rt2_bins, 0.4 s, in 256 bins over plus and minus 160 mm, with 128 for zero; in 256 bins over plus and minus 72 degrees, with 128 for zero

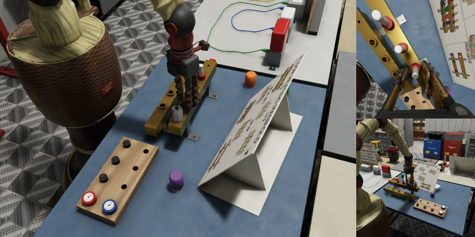R 564 8 136, 0 0 -100, 95 -30 0, 40. Base. Camera 1002 -612 859, -42 54 -73, 84 54 -8

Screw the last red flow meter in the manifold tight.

0 128 128 128 128 128 212 179 128 128 128
